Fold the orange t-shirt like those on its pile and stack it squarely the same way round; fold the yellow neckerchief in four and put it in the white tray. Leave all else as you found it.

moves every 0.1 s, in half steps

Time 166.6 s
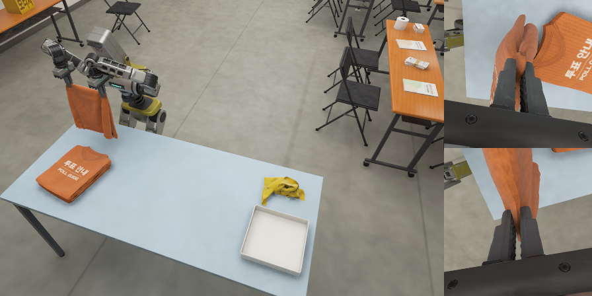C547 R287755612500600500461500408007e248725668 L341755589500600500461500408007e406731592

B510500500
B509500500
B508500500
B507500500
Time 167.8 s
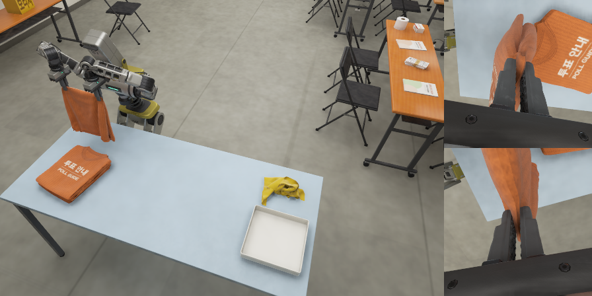C547 R284755605500600500461500408007e245725661 L338755582500600500461500408007e403731585

hold
hold
hold
hold
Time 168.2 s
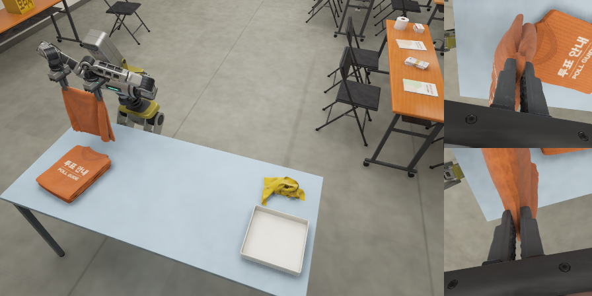C547 R284755605500600500461500408007e245725661 L338755582500600500461500408007e403731585

hold
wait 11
R511506498503504498500 L509506492503504498500e507500503
R524510497507508496500 L517510485507508496500e514500503
R529512494510508497500 L523512479510508497500e513504499
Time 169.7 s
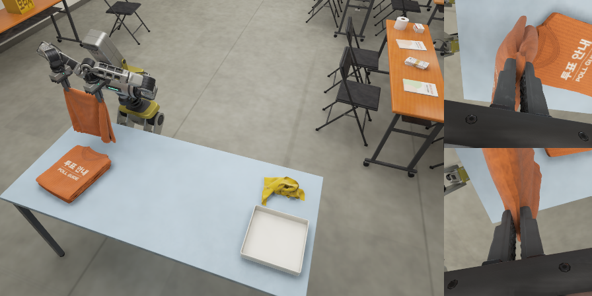C547 R287756605502600503458504409007e246725659 L340756580502600503457504410007e404731585

R529512494510508497500 L524512481509508495500
R528512497507510496500 L522512482507510496500
R525514499507510496500 L518514484507508496500
R515526498509506495500 L512524488509504495500
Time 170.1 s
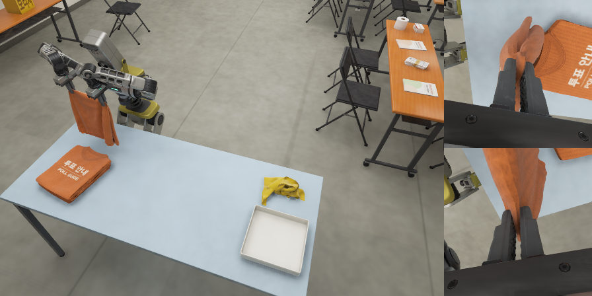C547 R293759604505599509452510413007e249724655 L345759576505599509453510412007e407734583

R505538497509502495500 L503538493509502495500
R498544497509500495500 L498546497509502495500
R497544499509500495500 L499544498509500495500e503514489
R499544498509500495500 L500544500507500496500e502512492
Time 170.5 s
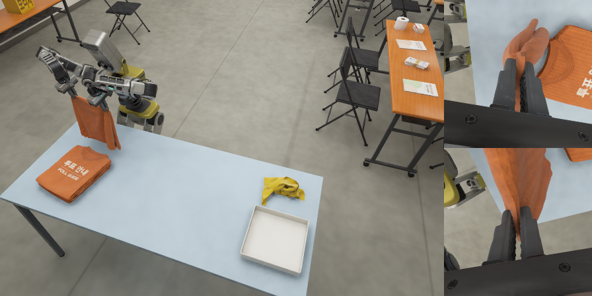C547 R293769603509598516453518414007e246727652 L344769575509598515453518414007e407738580

R498542497507500496500 L498542497507500496500
R492530486 L492530486
R484516474e502504487 L486516473
R483510468498500501500 L483510468498500501500
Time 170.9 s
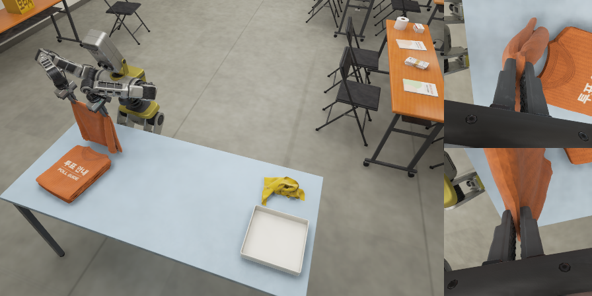C547 R291774600510598518453520414007e245730650 L342775571510598518453520414007e405740578

R483510468 L483508468
R483510468498500501500 L483510468497500502500
R480508468497500502500 L481510469
R481508469 L481508469
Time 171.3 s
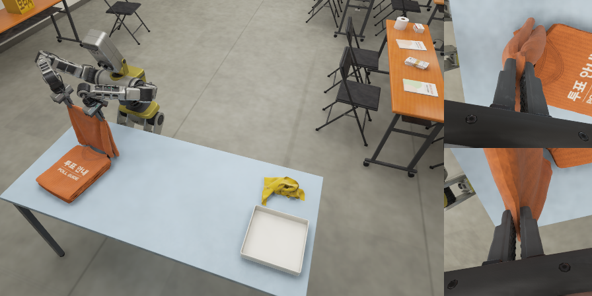C547 R287777593509598516453518414007e246732646 L339777565509598516453519414007e401742576

R483510468498500501500 L481508469498500501500
R483512468497500502500 L483512468495500503500
R481514469495500503500 L483514468495502503500e485502498
R481512469495500503500 L482514466495502503500e483500499
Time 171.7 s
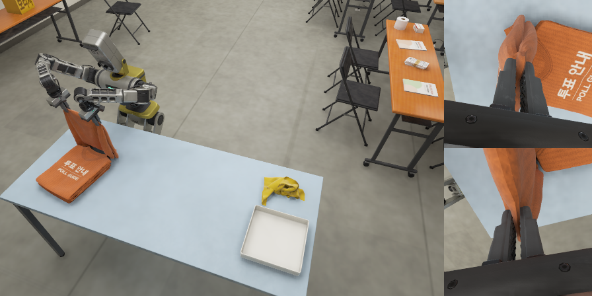C547 R284779586508599513453515413007e246734643 L335779558508599514452516413007e397743575

R480514468495502503500 L480512468495500503500
R482514466495502503500 L482514466495500503500
R483514468495500503500 L483514468495500503500
R483512468495500503500 L483514468495500503500
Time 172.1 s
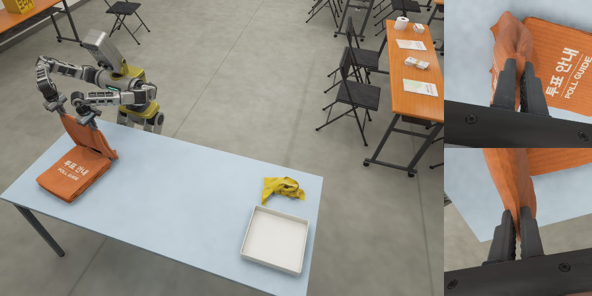C547 R280782579506599510452511413007e247736639 L331782551506599510452512413007e393744574

R482512466495500503500e509504488 L481512469495500503500
R482514466495500503500 L482512466495500503500
R481516469495500503500 L482514466495500503500
R480520468493500504500 L482520466492500502500
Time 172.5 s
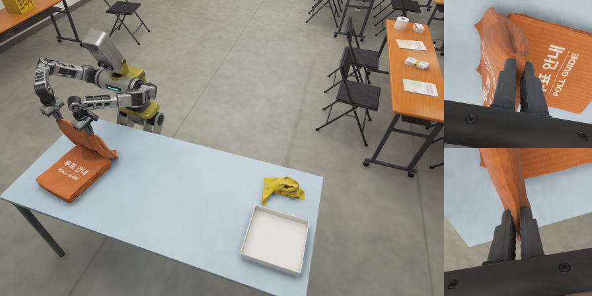C547 R276786572504600506452507412007e249738636 L327785544504600507452507412007e388746573

R481522465491500505500 L480524468490500503500
R481524465491500505500 L481524465491500505500
R480524468491500505500 L481526465491500505500
R480526468491500505500 L481526465491500505500e487508498
